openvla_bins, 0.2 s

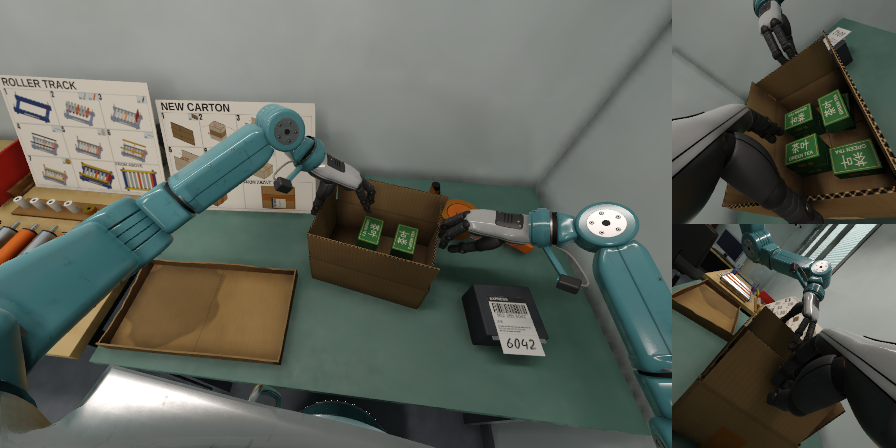R 228 42 545, -38 42 82, -83 -55 -10, 5, tips 15 37 125, 21 57 126, 4 56 125. L 13 -34 596, 0 62 79, -100 8 -6, 96, tips 15 12 123, 21 -106 124, 4 -106 125. Base. Head 12 52. Camera 624, 0 -62 -79

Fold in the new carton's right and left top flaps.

110 130 134 128 128 128 15 128 128 128 128 128 128 128 128 128 138 128 127 128 128 128 255 128 128 128 128 128 128 128 128 128 128 128 128 128 128
